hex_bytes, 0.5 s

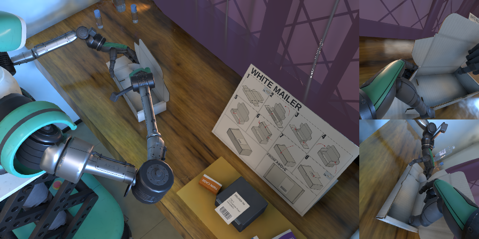R -132 1094 843, 20 97 12, -42 -3 91, 44, tips 15 6 124, 15 87 125, 6 43 74, -10 40 66, -21 39 60. L -203 1145 989, 39 59 -71, -87 -2 -49, 96, tips 18 21 118, 20 -103 125, 4 -101 126, -12 -97 122, -28 -97 106. Base. Camera 1185, 0 84 55, 100 0 0

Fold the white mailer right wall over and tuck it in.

8017FA7FB8008008008A98008008008008008008008008008008008008008008008038078078008008000D08067FD80480081180980081E800800800800800800800800800800
